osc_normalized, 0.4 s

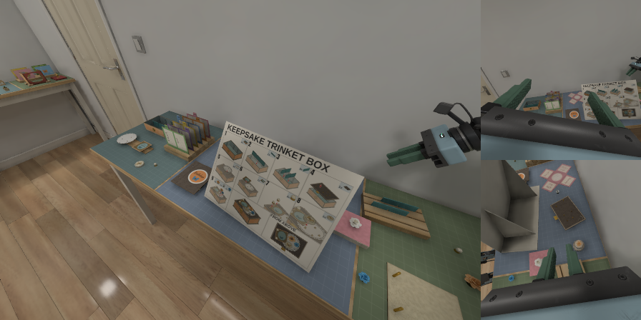R 574 -425 225, 32 56 -77, 87 -49 1, 21. L 338 432 551, 87 -48 -7, -47 -79 -39, 110. Base. Head 2 41. Camera 183 3 550, 75 3 -66, 4 -100 0

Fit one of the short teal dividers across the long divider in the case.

[-0.127, -0.294, -0.390, 0.033, -0.013, 0.096, 0.62, 0.000, 0.000, 0.000, 0.000, 0.000, 0.000, -1.00, 0.000, 0.000, 0.000, 0.000, 0.000]
